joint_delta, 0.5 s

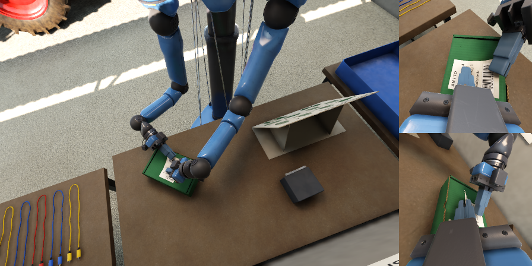R joints 29 -2 111 70 -87 -121, 505 -213 916, 60 74 -30, 63 -20 75, 4. L joints -28 41 59 43 -84 -86, 573 -218 900, -11 -72 -69, -92 34 -21, 0. Torso joints 617. Base. Camera 780 25 1717, -44 -13 -89, -7 99 -11

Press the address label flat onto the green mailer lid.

R500501501499500502512 L500502491499505496500 B500500500
